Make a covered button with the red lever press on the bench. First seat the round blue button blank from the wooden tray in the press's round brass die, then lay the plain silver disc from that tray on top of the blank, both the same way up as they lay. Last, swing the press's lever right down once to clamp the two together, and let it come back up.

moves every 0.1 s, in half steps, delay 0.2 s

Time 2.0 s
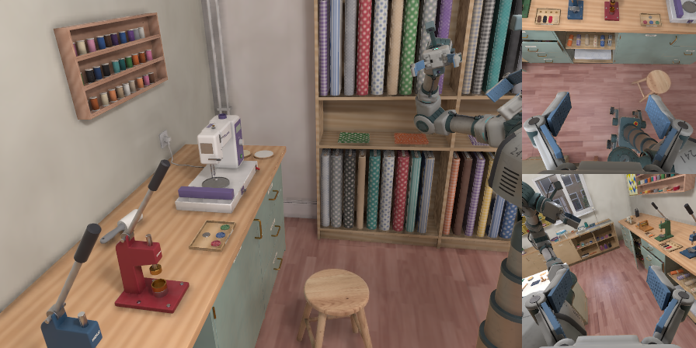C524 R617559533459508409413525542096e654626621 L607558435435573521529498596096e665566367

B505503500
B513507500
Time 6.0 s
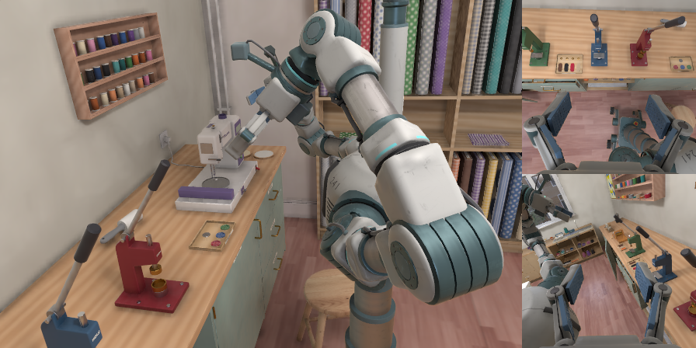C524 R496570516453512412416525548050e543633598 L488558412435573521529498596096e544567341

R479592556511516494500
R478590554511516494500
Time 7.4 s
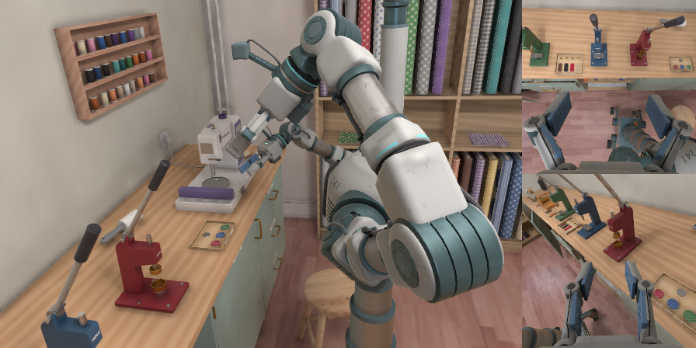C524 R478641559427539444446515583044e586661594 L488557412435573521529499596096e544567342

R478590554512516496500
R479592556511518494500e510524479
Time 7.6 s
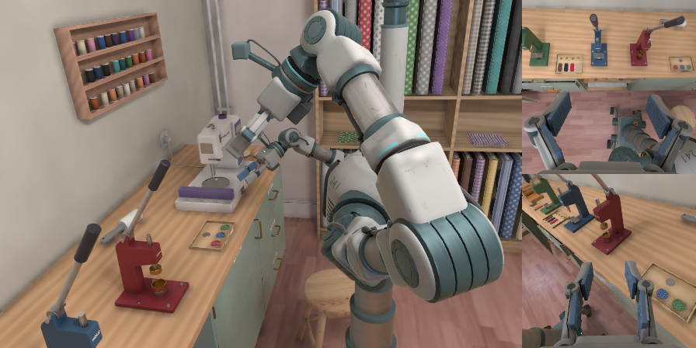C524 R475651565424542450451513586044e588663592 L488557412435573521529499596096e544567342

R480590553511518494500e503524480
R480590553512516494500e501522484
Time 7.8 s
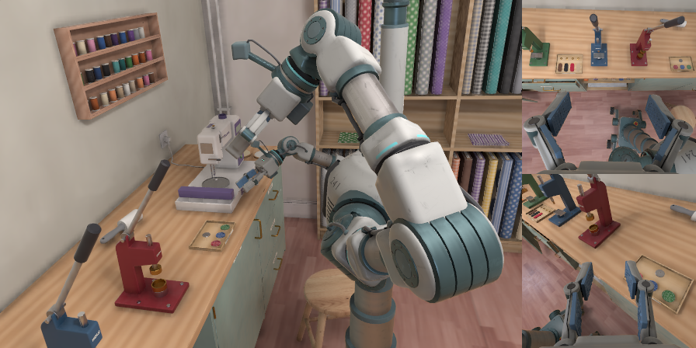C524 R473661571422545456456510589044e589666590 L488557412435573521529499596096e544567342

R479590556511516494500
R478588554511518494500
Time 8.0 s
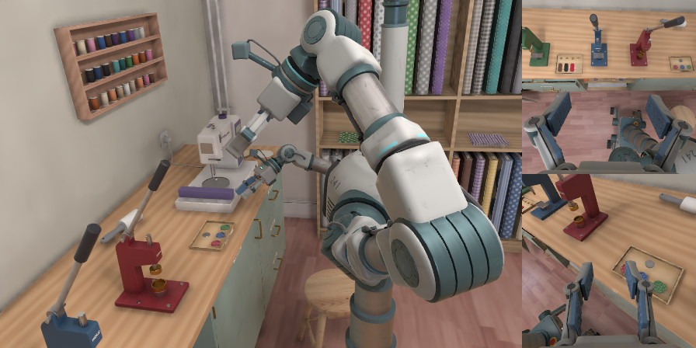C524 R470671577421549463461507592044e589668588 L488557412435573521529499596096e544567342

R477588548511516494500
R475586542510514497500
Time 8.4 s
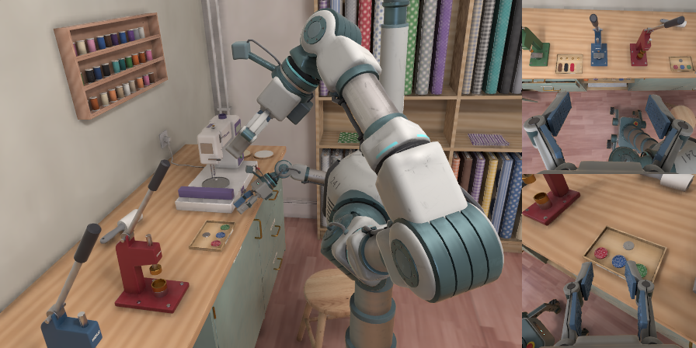C524 R465691588419553475472502596044e586673584 L488557412435573521529499596096e544567342

R478536500
R487520496502502499500
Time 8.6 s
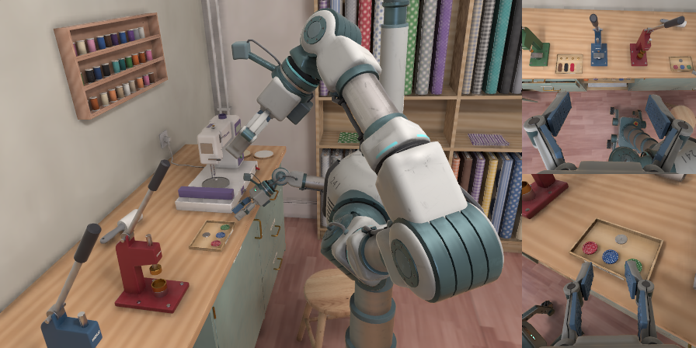C524 R462698590419554477474501596044e584676583 L488557412435573521529499596096e544567342

hold
R499498498
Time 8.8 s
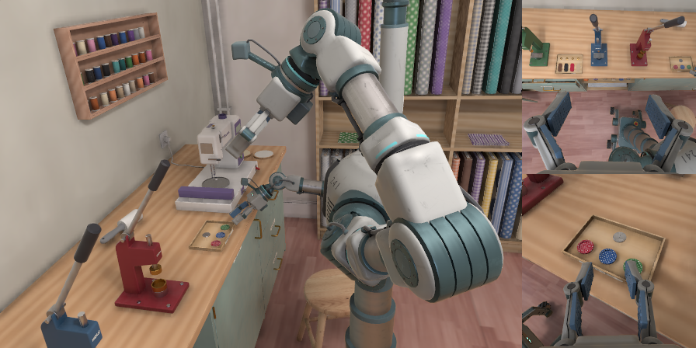C524 R460701589419555478474500597044e582677582 L488557412435573521529499596096e544567342

hold
hold
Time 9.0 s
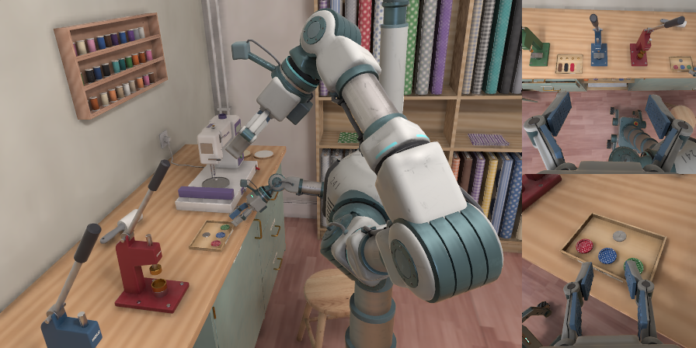C524 R460701589419555478474500597044e582677582 L488557412435573521529499596096e544567342

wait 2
R502494499
R504492498
hold
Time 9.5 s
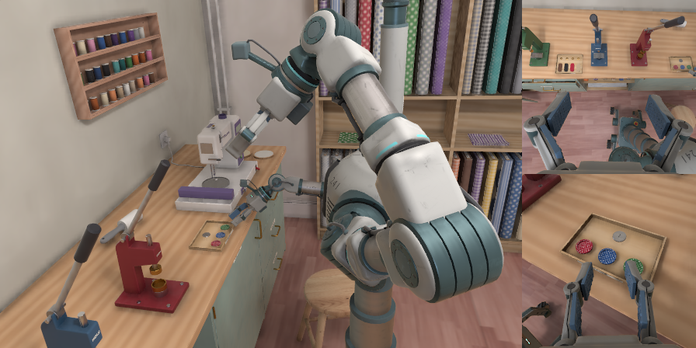C524 R460701589419555478474500597044e581677582 L488557412435573521529499596096e544567342

hold
R502496499
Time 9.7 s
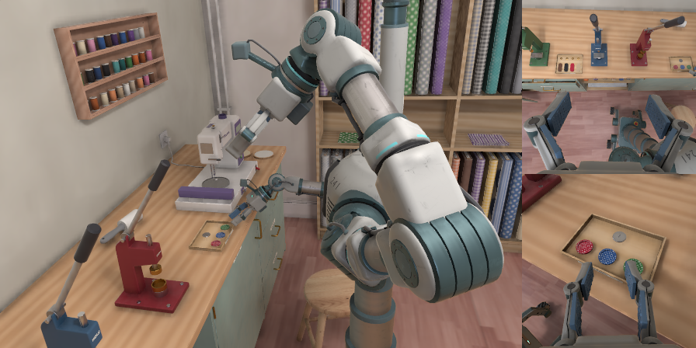C524 R460700589419555478474500597044e582677582 L488557412435573521529499596096e544567342

hold
R496498497
R488504495
R477510490
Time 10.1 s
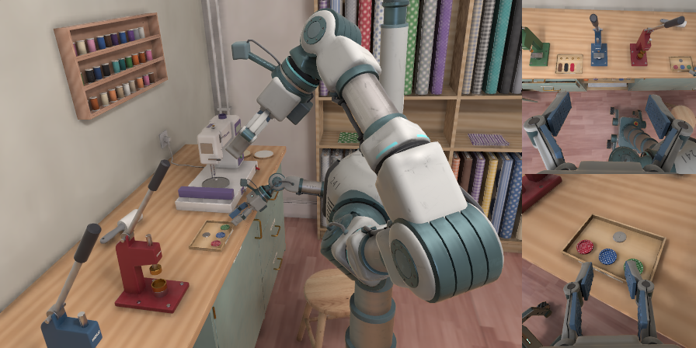C524 R460700589419555478474500597044e581677582 L488557412435573521529499596096e544567342

R460520484
R452526482
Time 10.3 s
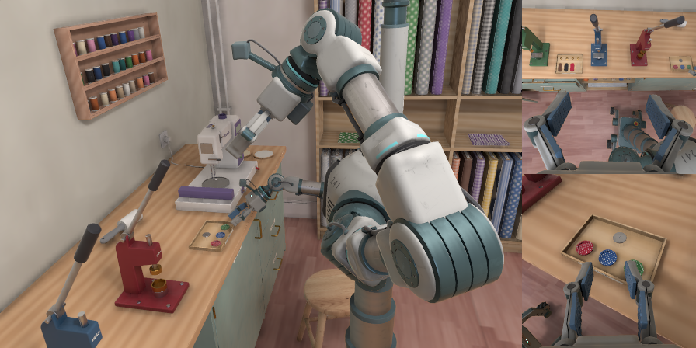C524 R458701589419555478474500597044e579678581 L488557412435573521529499596096e544567342

R455526483
R466522486
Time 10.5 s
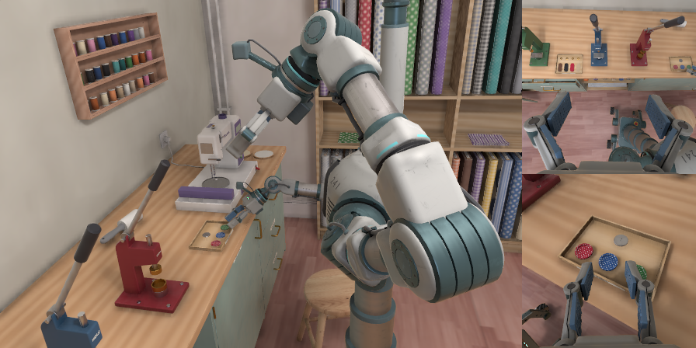C524 R455703588419554478474500597044e576678580 L488557412435573521529499596096e544567342

R479520490
R491518496
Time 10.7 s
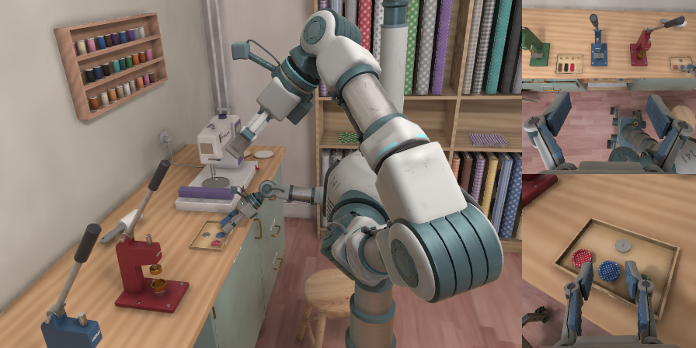C524 R449706586419555478474500597044e571680578 L488557412435573521529499596096e544567342

R496516497
R499510498
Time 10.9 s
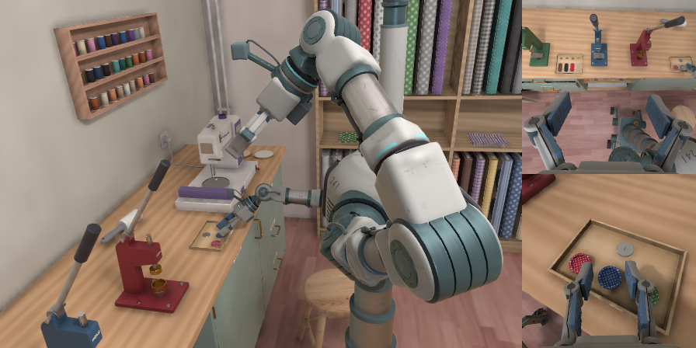C524 R446709585419555478474500597044e568681576 L488557412435573521529499596096e545567342

hold
hold
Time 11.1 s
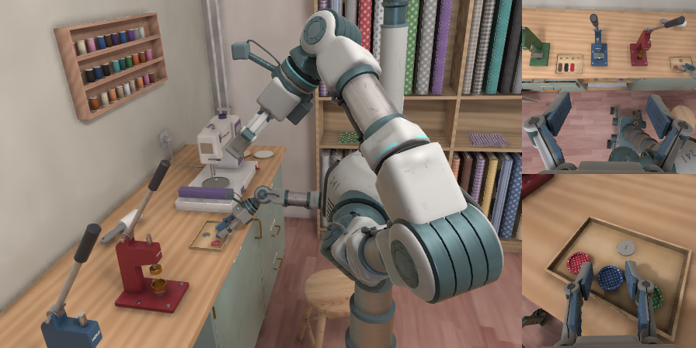C524 R446711584419554478474500597044e567681576 L488557412435573521529499596096e545567342

R503496501500500500489
hold
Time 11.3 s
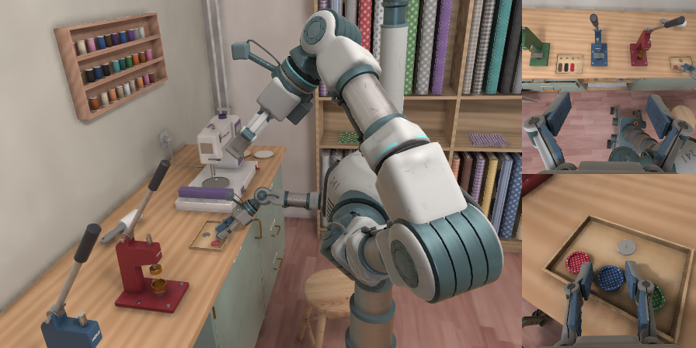C524 R446712584419555478474500597044e567681576 L488557412435573521529499596096e545567342

hold
hold
hold
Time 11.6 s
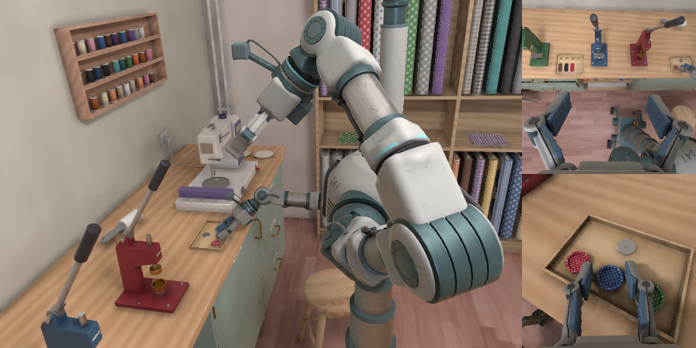C524 R446712585419555478474500597044e567681576 L488557412435573521529499596096e545567342

hold
hold
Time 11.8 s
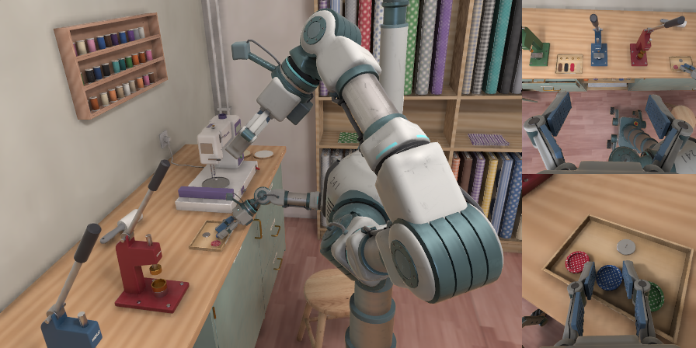C524 R446712585419555478474500597037e567681576 L488557412435573521529499596096e545567342

hold
R504484500
R509466500e508498503
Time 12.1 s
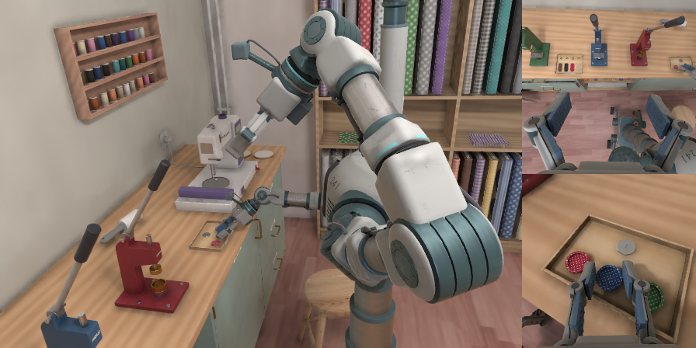C524 R446712585419555478474500597036e567681576 L488557412435573521529499596096e545567342

R512440494500498500500
R510424479498494501500
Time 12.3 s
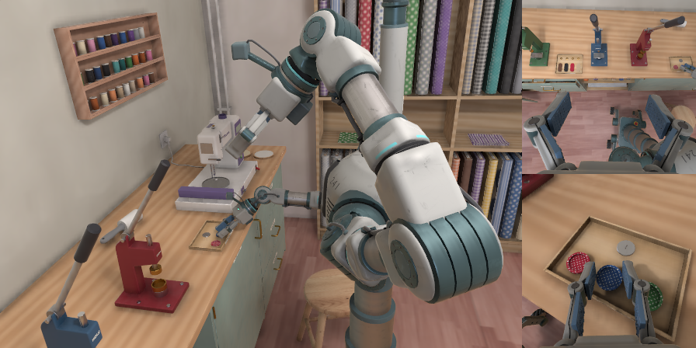C524 R446708585419555479475500597036e568681576 L488557412435573521529499596096e545567342

R493432452499488503500
R473456422501480502500
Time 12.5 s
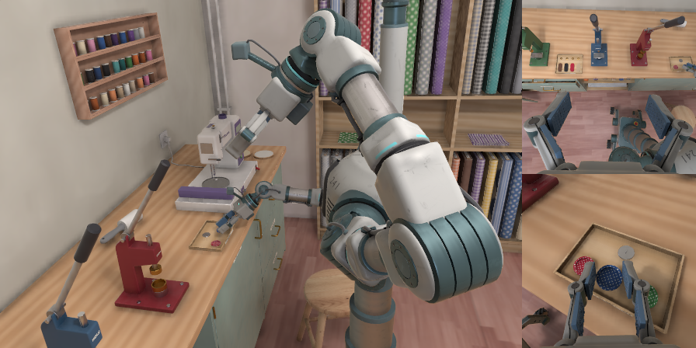C524 R448701583419554477473500596036e569679578 L488557412435573521529499596096e544567342

R459476404500476500500
R456486401500476500500
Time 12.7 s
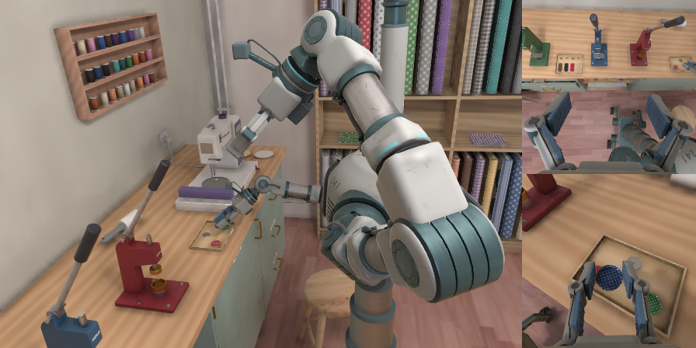C524 R445696575421554472466500594036e566679578 L488557412435573521529499596096e545567342

R456492399500476500500
R457494400500478500500e440508466
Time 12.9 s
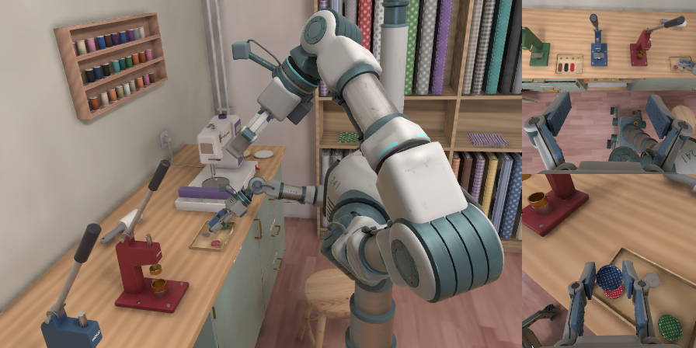C524 R440695564424554465458500591036e560679576 L488557412435573521529499596096e544567342

R457492400498478501500e435506462
R458492402498476501500
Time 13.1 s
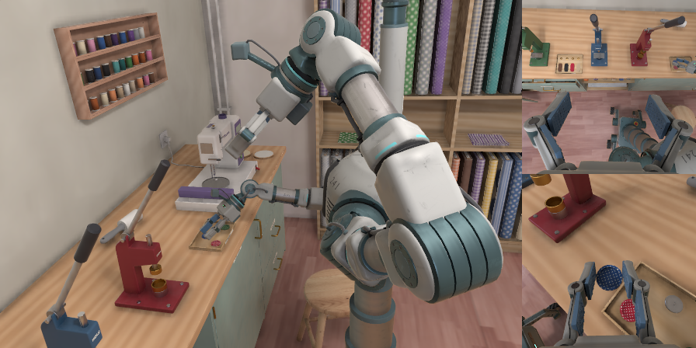C524 R435695553427554459451500587036e554680573 L488558412435573521529499596096e544567342

R457492400500476500500
R458492402500478500500
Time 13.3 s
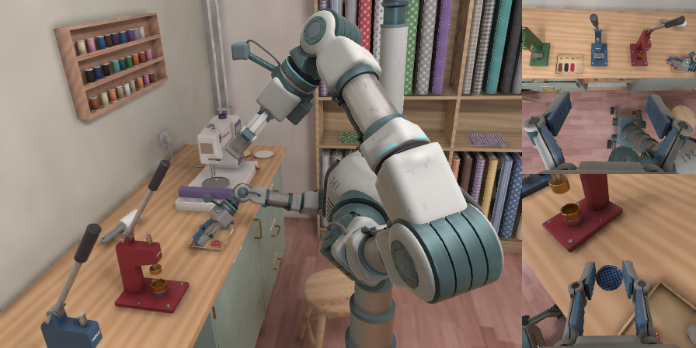C524 R430694543431554452443500582036e547680569 L488557412435573521529499596096e545567341

R458494407500480500500
R459496413500482500500
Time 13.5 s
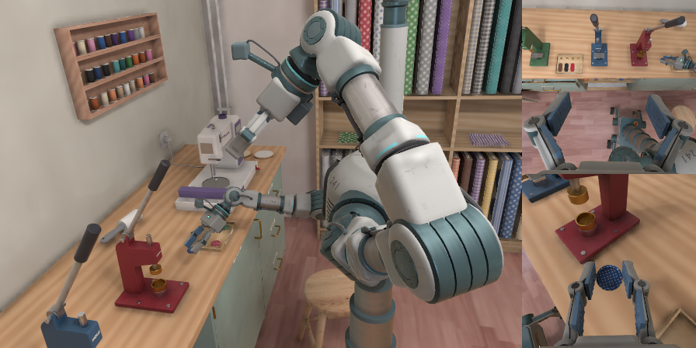C524 R427694535434554448438500578036e543680567 L488558412435573521529499596096e545567341

R462500427500486500500
R467504445501492502500
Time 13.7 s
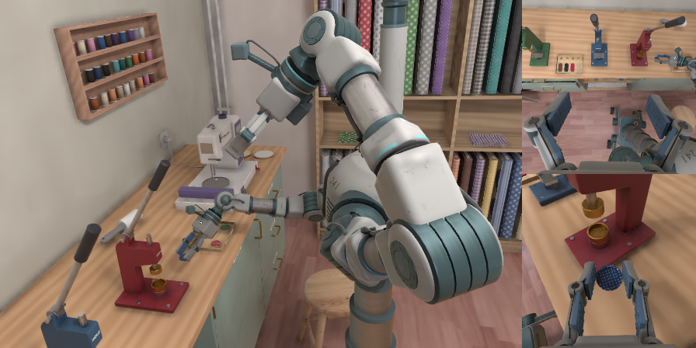C524 R421694523439555442431500572036e533677561 L488558412435573521529499596096e545567341

R477506469
R487504484498500501500
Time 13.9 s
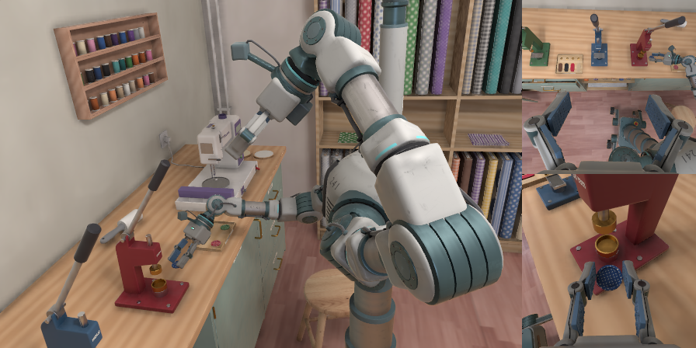C524 R417694516441555440428500570036e528676557 L488558411435573521529499596096e545567341

R497500495
Re497502490
